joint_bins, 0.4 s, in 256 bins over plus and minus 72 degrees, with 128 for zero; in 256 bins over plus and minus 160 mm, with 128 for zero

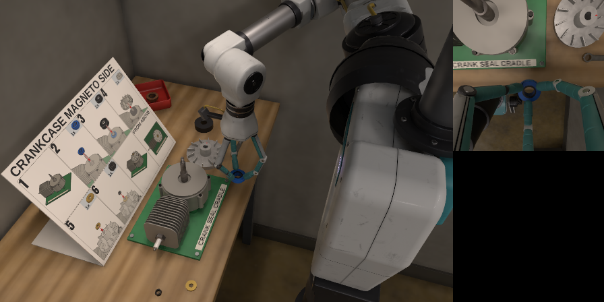R joints 63 80 -85 137 -110 79 -2, 266 -271 88, 1 -1 -100, -49 -87 0, 26, tips 0 -17 197, 17 11 198, -19 10 199. Torso joints 433. Base. Camera 81 346 815, 23 -67 -71, -94 -33 0

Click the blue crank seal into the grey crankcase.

141 123 143 125 149 146 127 16 128 128 128 128 128 128 128 128 128 128 128 128 128
